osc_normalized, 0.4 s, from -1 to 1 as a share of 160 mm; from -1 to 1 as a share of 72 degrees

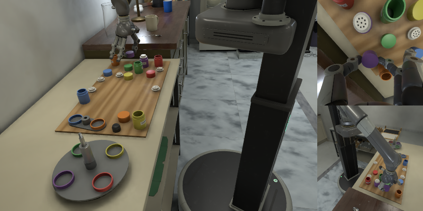R 700 -77 81, 0 0 -100, 16 99 0, 41, tips 0 -33 175, 30 104 173, 0 31 177, -30 107 171. Base. Camera -182 800 533, 52 -64 -56, -81 -58 -8

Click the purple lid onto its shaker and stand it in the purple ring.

[-0.332, -0.028, 0.192, -0.004, 0.000, -0.197, 0.66, 0.000, -0.006, 0.000, 0.000, 0.000, 0.000, 0.000, 0.007, 0.000, 0.000, -0.032, 0.013, 0.000, 0.000, 0.000]
